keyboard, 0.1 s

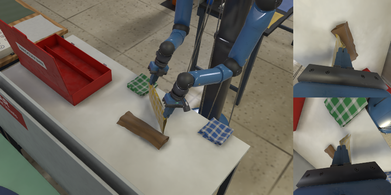R 60 1148 1218, -30 95 -9, 91 31 27, 2. L 127 1147 986, -31 95 -9, -91 -32 -27, 2. Base. Camera 1305, 2 72 69, 100 -3 0

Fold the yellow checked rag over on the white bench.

R> d3 f5 w1 x2 L> d3 f5 x2
